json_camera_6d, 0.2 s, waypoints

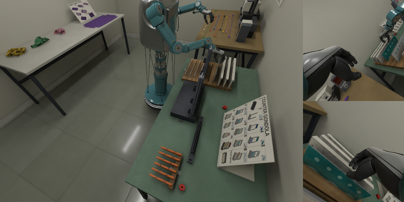R 618 -363 1261, 27 72 63, 87 10 -48, 17, tips 15 30 125, 23 63 126, 6 63 125. L 605 -826 1447, 34 87 36, -49 -16 86, 30, tips 15 -25 125, 23 -70 125, 6 -70 125. Base. Camera 1600, -5 -67 -74
{"right": {"position": [0.618, -0.363, 1.261], "rotation": [0.411, -0.684, 0.603, 0.870, 0.097, -0.484], "gripper": 0.017, "thumb": [0.015, 0.030, 0.125], "index": [0.023, 0.063, 0.126], "middle": [0.006, 0.063, 0.125]}, "left": {"position": [0.605, -0.826, 1.447], "rotation": [-0.802, 0.471, -0.367, -0.488, -0.163, 0.858], "gripper": 0.030, "thumb": [0.015, -0.025, 0.125], "index": [0.023, -0.070, 0.125], "middle": [0.006, -0.070, 0.125]}, "base": [0.000, 0.000, 0.000]}

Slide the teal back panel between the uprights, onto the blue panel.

{"right": {"position": [0.620, -0.361, 1.262], "rotation": [0.406, -0.690, 0.599, 0.872, 0.095, -0.481], "gripper": 0.018, "thumb": [0.015, 0.030, 0.125], "index": [0.023, 0.065, 0.126], "middle": [0.006, 0.063, 0.125]}, "left": {"position": [0.604, -0.826, 1.447], "rotation": [-0.802, 0.470, -0.369, -0.490, -0.163, 0.856], "gripper": 0.031, "thumb": [0.015, -0.024, 0.125], "index": [0.023, -0.070, 0.125], "middle": [0.006, -0.070, 0.125]}, "base": [0.000, 0.000, -0.001]}
